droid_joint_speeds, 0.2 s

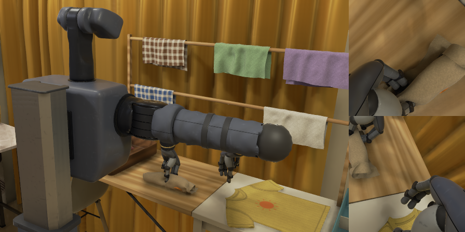R joints 81 90 -99 119 89 -38 -14, 426 -348 113, 0 0 -100, 78 62 0, 40, tips 15 19 124, 24 74 125, 6 74 125, -10 40 66, -21 39 60. L joints 61 2 -83 85 54 -92 74, 420 -102 33, -50 6 -86, -86 10 50, 1, tips 16 -42 121, 23 -58 124, 6 -58 123, -10 -43 56, -22 -42 51. Torso joints 703. Base. Camera -715 -689 680, 86 43 -28, 46 -89 4

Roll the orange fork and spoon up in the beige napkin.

[0.00, 0.00, 0.00, 0.00, 0.00, -0.01, 0.00, 0.58, 0.000, 0.000, 0.000, 0.000, 0.000, 0.000, 0.000, 0.000, 0.000, 0.000, 0.000, 0.000, 0.000, 0.000, 0.000, 0.04, -0.16, 0.16, -0.62, 0.54, -0.07, -0.46, 1.00, 0.000, 0.000, 0.000, 0.000, 0.000, 0.000, 0.000, 0.000, 0.000, 0.000, 0.000, 0.000, 0.000, 0.000, 0.000, -0.003, 0.000, 0.000, 0.00]
